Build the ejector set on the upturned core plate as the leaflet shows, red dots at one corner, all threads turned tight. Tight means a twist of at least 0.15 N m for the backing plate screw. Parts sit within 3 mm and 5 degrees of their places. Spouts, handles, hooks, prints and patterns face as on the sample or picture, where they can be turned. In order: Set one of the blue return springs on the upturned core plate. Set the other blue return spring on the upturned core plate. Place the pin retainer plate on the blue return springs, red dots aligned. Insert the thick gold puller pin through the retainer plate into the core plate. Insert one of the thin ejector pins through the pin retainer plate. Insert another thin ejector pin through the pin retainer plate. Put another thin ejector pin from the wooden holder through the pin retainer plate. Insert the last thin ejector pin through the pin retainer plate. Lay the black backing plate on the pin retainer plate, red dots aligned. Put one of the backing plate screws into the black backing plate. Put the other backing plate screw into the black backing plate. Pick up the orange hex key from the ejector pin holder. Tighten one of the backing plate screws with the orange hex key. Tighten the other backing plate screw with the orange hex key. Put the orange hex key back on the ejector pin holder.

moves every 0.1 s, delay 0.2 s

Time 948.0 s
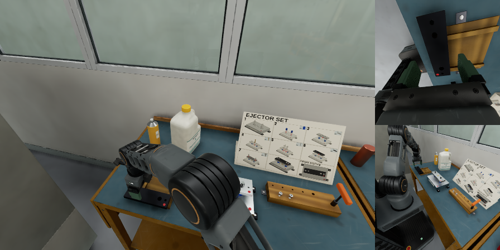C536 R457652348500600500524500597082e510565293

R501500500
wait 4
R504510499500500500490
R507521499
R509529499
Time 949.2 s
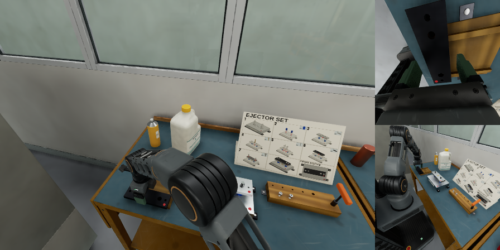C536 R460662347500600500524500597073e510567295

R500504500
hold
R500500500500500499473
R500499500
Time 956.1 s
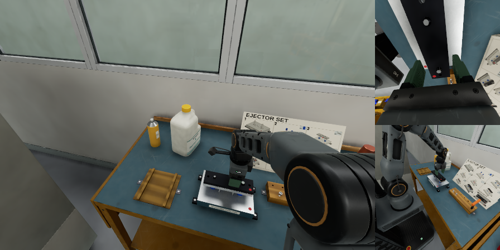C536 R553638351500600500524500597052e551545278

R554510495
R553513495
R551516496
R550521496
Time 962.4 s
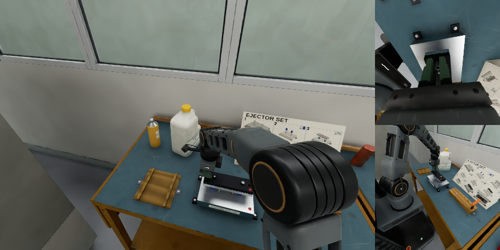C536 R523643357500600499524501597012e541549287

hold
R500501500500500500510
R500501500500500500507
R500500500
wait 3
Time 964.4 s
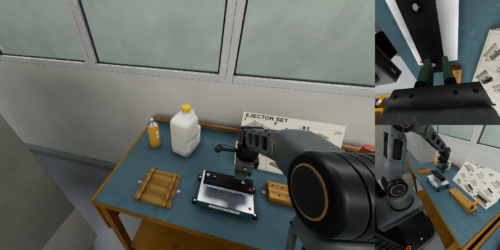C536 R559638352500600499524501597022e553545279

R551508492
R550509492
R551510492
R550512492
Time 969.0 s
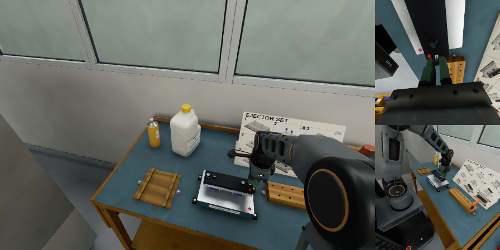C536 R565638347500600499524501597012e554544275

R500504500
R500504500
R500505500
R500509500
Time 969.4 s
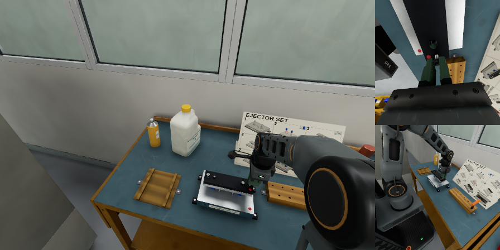C536 R566639347499600500524500597012e554544275

R500512500
R500508500
hold
R501501500
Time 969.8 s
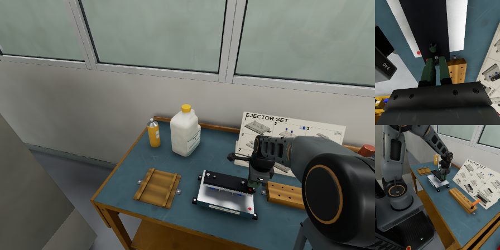C536 R566643346499600499524501597013e554545277

hold
hold
hold
R501500500500500499510
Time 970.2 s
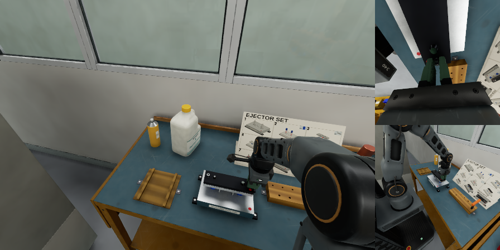C536 R566643346499600500524500597012e554545277

R501500500500500499507
hold
hold
hold
hold
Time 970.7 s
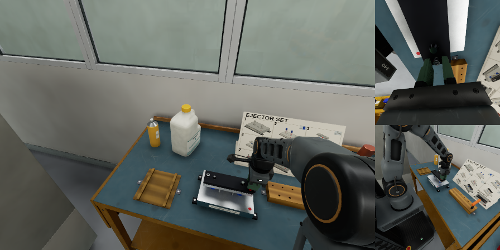C536 R566643346500600500524500597022e554545277

hold
hold
R502491500500499500519
R506482500500497500500
R519480498500492500500
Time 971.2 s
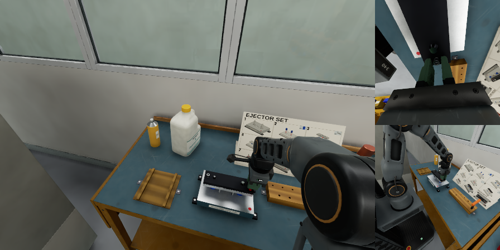C536 R566642346500600500523500597019e554544276

R533484496499487500500
R542487495500484500500
R545490495500482500500
R545492495500482500500
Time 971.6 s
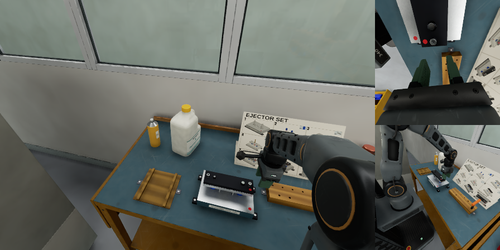C536 R576635346500600500510500599038e555544274

R546494495500482500500
R546495494500483499500
R546495495500483499500
R546495495499482499500
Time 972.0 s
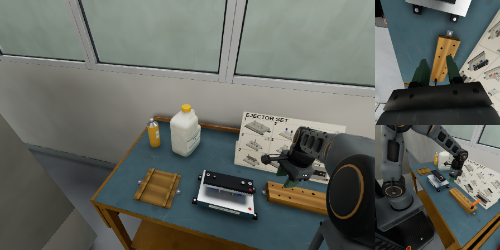C536 R595632344499600500484500599038e561544275

R546496495499482499500
R546498495500483499500
R546498495500483500500
R546499495500483500500
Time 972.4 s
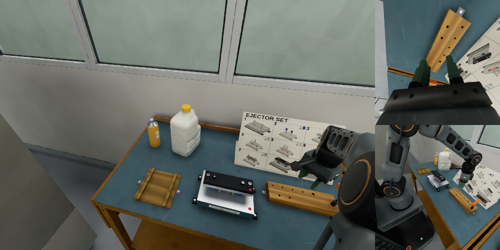C536 R615630342500600499459501591038e568547278

R545500495500483499500
R544501495500483499500
R543503495500483499500
R536508496500486499500
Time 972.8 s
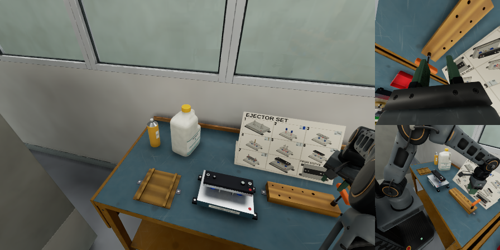C536 R634630340500600499438500578038e577551281

R527511497500486499500
R514509499500479500500
R505505500500472500500
R500502501500472500500
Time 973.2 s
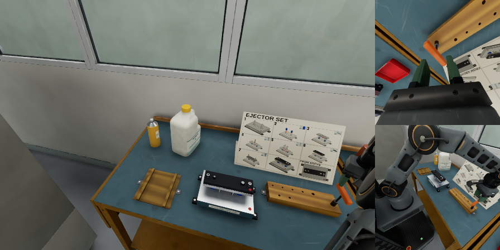C536 R648634338500600499418500558038e587558285

R499502500500477500500
R500501500500487500500
hold
hold
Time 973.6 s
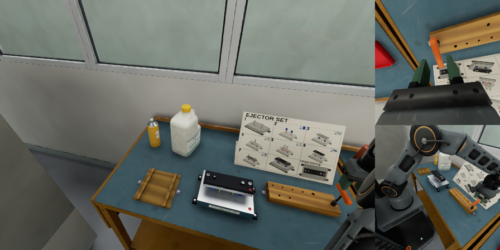C536 R648634338500600499404500529038e588559285

hold
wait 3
R500509500500498500488
R499519500500497500500
R499525500500498500500
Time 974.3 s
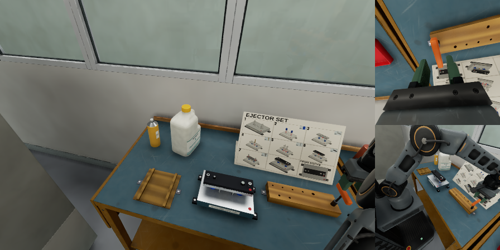C536 R649634338500600499404500528038e588559285

R500526500
R500522500500499499500
R500517500
R500508500
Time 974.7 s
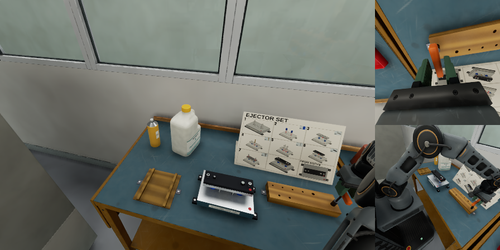C536 R648645338500600499403500525026e590561287

R500503500
hold
R500500500500500500474
hold
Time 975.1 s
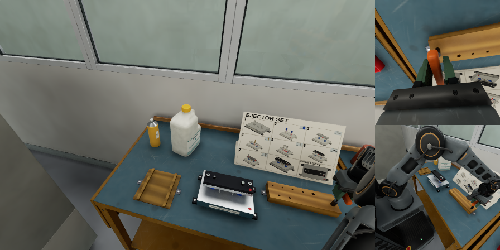C536 R648648338501600499403501525026e590562288

hold
hold
hold
hold
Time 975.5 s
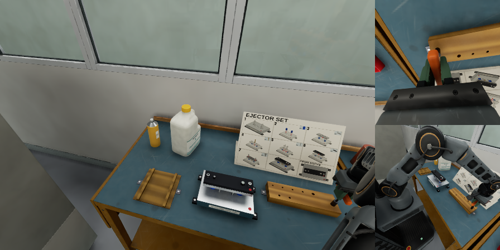C536 R648648338501600499403501525016e590562288

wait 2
R500489500
R500476500
R500461499
R498453500500499500500
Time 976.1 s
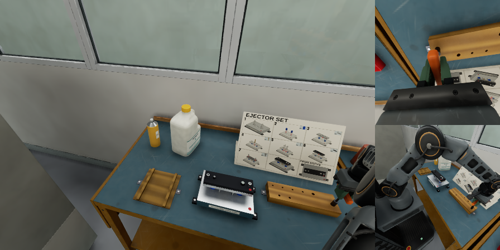C536 R648644338501600499403501525015e589561287

R491453501500496500500
R481460502500492501500
R469472505500487501500
R460484507500483500500
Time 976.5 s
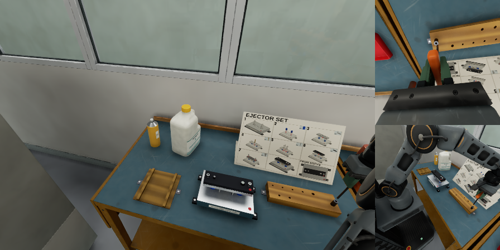C536 R645625339500600499402501519015e584555283

R455490508500481500500
R455492507500481500500
R455493507500481501500
R454494508500482501500
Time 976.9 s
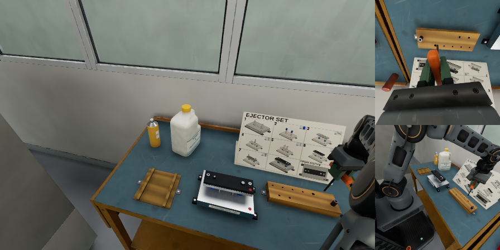C536 R627620342501600499400501493015e573549279

R455495508500482501500
R455495508500482500500
R455495507500482500500
R454495507500481500500
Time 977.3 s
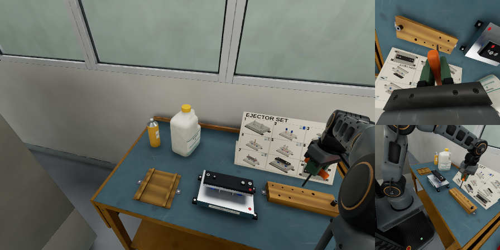C536 R610618344500600499405500469015e566546276

R455495508500481501500
R454496508500481501500
R455497508500482501500
R455496508500482500500
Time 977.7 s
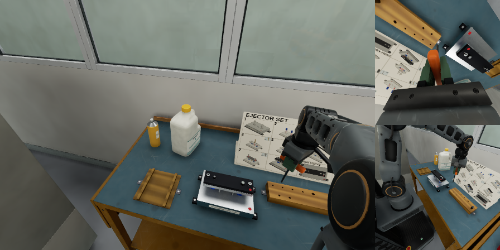C536 R588615347501600499419500441015e558543271

R454496508500482500500
R454497507500481501500
R455497507500481501500
R455498508500482501500
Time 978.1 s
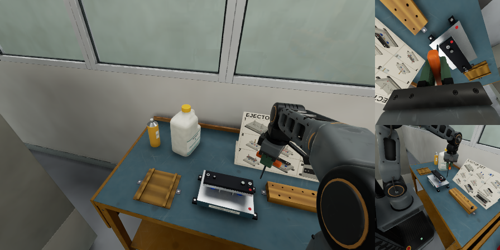C536 R568614350501600499438500422015e553542270

R455498508500482500500
R455499507500482500500
R455499507500481501500
R455500508500481501500
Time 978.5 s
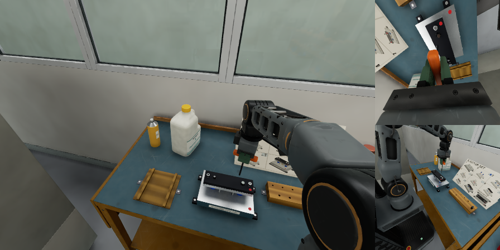C536 R549613353501600499461500408015e550543271

R456501508500482501500
R459503507500484500500
R468507505500487500500
R477509504500488501500
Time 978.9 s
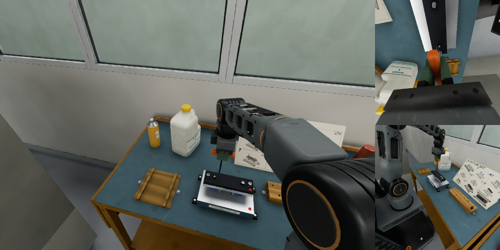C536 R530614356501600499487499401015e546544275

R488507502500479501500
R497503501500468500500
R500502500500463500500
R501501500500463500500
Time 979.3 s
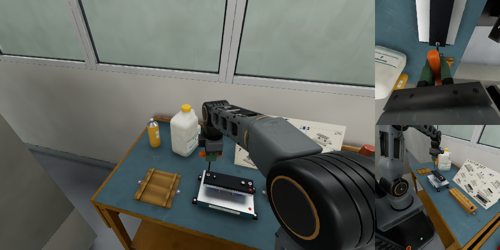C536 R524617357501600499519499402015e544545278

R500501500500462500500
R500501500500465500500
R500501500500477500500
hold
